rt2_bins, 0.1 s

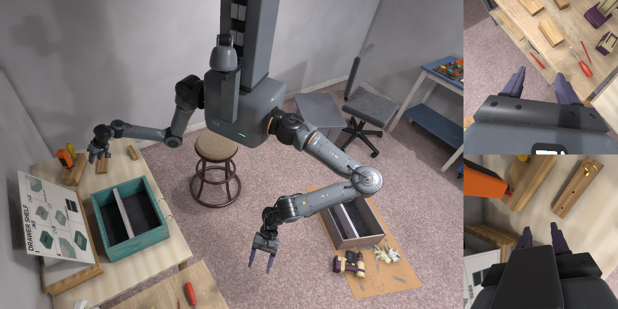R 360 -668 1034, 24 -34 -91, -96 5 -28, 40. L 451 362 1116, 63 13 -77, 21 -98 0, 60. Base. Camera 931 450 2222, -61 -31 -72, -50 86 5

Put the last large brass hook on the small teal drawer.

0 114 115 121 136 142 154 146 128 128 128 128 128 128 91 128 128 128
